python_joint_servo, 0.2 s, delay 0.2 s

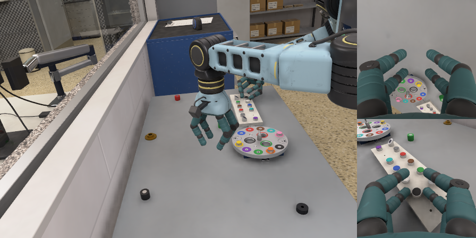R joints -48 43 28 101 128 -60 -11, 336 -355 39, 56 73 -39, 79 -61 0, 20, tips 19 -18 131, 19 18 131, -19 19 131, -19 -19 131. L joints 86 38 -90 92 -94 88 21, 506 153 145, 0 1 -100, 84 -54 0, 30, tips 18 23 131, 19 -23 131, -19 -22 131, -19 23 131. Torso joints 657. Base. Camera 540 767 531, 7 -88 -46, -99 -2 -11
right.servo_j([-0.841, 0.750, 0.480, 1.760, 2.227, -1.046, -0.196])
right.gripper.move(0.020)
right.move_thumb(0.019, -0.018, 0.131)
right.move_index(0.019, 0.018, 0.131)
right.move_middle(-0.019, 0.019, 0.131)
right.move_ring(-0.019, -0.019, 0.131)
left.servo_j([1.502, 0.656, -1.570, 1.603, -1.637, 1.538, 0.372])
left.gripper.move(0.030)
left.move_thumb(0.018, 0.023, 0.131)
left.move_index(0.019, -0.023, 0.131)
left.move_middle(-0.019, -0.022, 0.131)
left.move_ring(-0.019, 0.023, 0.131)
torso.move(0.657)
base.move(0.000, 0.000, 0.000)

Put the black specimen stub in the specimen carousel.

right.servo_j([-0.837, 0.751, 0.476, 1.754, 2.228, -1.049, -0.198])
right.gripper.move(0.009)
right.move_thumb(0.019, -0.012, 0.131)
right.move_index(0.019, 0.012, 0.131)
right.move_middle(-0.019, 0.014, 0.131)
right.move_ring(-0.019, -0.014, 0.131)
left.servo_j([1.502, 0.655, -1.571, 1.601, -1.637, 1.538, 0.372])
left.move_index(0.019, -0.024, 0.131)
left.move_middle(-0.019, -0.023, 0.131)
left.move_ring(-0.019, 0.024, 0.131)
